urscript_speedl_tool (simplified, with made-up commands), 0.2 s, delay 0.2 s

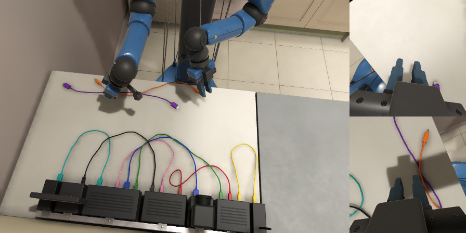R -228 813 462, -42 90 14, 33 0 94, 21. L 147 793 463, 27 90 -36, -79 -1 -61, 21. Base. Camera 888, 3 91 41, 100 -3 0

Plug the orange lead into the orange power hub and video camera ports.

right: speedl(in_tool([0.145, 0.069, 0.103, -0.30, -0.02, 0.64]), a=5)
right: rq_move(198)
left: speedl(in_tool([-0.120, -0.026, 0.003, 0.13, -0.03, -0.29]), a=5)
left: rq_move(198)
set_base([0.000, 0.000, 0.00])
